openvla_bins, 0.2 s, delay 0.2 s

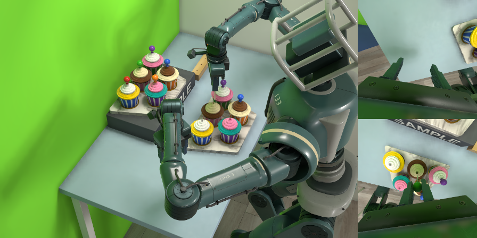R 128 -122 1759, 1 69 72, -8 -72 69, 21. L -18 118 1579, 2 70 71, 82 -41 39, 71. Base. Camera 1381, -2 -70 -72

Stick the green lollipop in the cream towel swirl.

126 133 132 127 125 131 44 128 128 128 128 128 128 165 128 128 128
